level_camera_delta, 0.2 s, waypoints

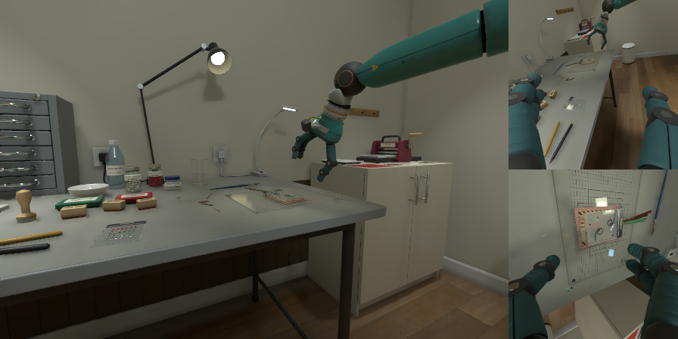R 155 53 606, -26 85 45, -44 -52 73, 88, tips 0 -53 145, 12 52 147, -12 52 147. L -329 -69 166, 70 20 68, 62 29 -73, 126, tips 0 75 145, 12 -74 147, -12 -74 147. Camera 171, 0 11 99, 100 0 0

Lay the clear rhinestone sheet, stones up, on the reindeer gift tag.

R511476481498499499501t500499500i500501500m500501500 L500500500
